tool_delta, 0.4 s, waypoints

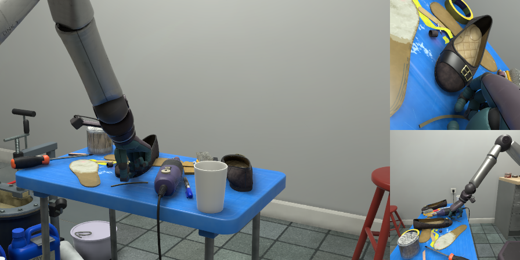R -161 415 1200, 6 100 -5, 23 3 97, 6, tips 18 32 107, 18 62 108, 7 44 75, -10 40 66, -21 39 60. Camera 424, 0 23 97, 100 -1 0

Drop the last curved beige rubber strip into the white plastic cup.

R495508511492509487501t500500500i500501501m500500500r500500500l500500500
